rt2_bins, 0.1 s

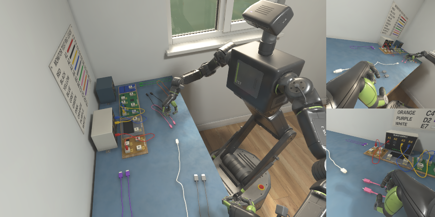R 394 -273 30, 4 53 -85, 100 -8 -1, 9, tips 17 30 106, 17 64 108, 7 43 74, -10 40 66, -22 39 59. L 442 363 136, -49 -71 -50, -82 57 0, 16, tips 17 -25 106, 17 -68 108, 6 -44 74, -10 -40 66, -22 -39 60. Base. Camera 787 587 898, -28 -71 -65, -90 43 -9

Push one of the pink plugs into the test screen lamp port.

0 130 137 125 128 128 127 231 128 128 128 128 128 128 128 128 128 128 128 128 128 128 128 128 128 128 128 128 128 213 128 128 128 128 128 128 128 128 128 128 128 128 128 128 128 128 128 128
